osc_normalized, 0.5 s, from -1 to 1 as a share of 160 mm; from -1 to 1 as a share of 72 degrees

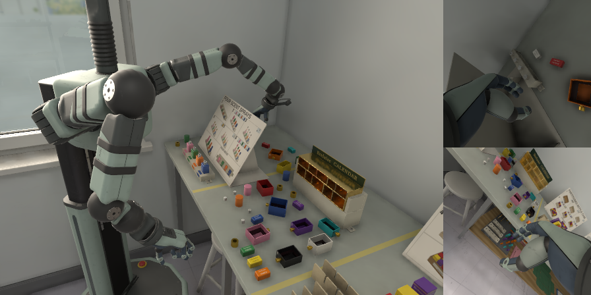R 384 -238 100, 0 -1 -100, 74 68 -1, 48, tips 13 9 105, 20 69 105, 6 70 105, -8 33 55. L 417 557 159, 6 -23 -97, 81 -55 18, 30, tips 13 -18 104, 20 -60 105, 5 -60 105, -8 -34 56. Base. Camera 678 -715 708, -30 84 -46, 94 35 2

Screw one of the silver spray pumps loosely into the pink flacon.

[0.000, 0.000, 0.000, 0.000, 0.000, 0.000, -0.20, 0.000, 0.000, 0.000, 0.000, 0.000, 0.000, 0.000, 0.000, 0.000, 0.000, 0.000, 0.000, -0.369, 0.313, -0.043, 0.152, 0.068, 0.235, 0.26, 0.000, 0.000, 0.000, 0.000, 0.000, 0.000, 0.000, 0.000, 0.000, 0.000, 0.000, 0.000, 0.000, 0.000, 0.000]
